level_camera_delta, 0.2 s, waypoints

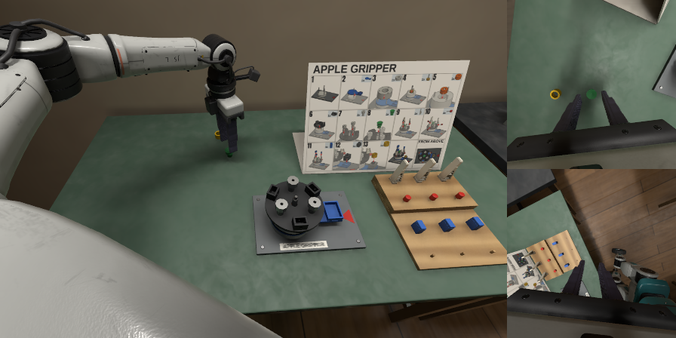R 442 205 70, 0 100 0, -47 0 -88, 34. L -76 455 501, 0 100 0, 52 0 -85, 49. Base. Camera 512, 0 76 66, 100 0 0

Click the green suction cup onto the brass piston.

R500500500500500500500 L500519500500500500500 B500500500
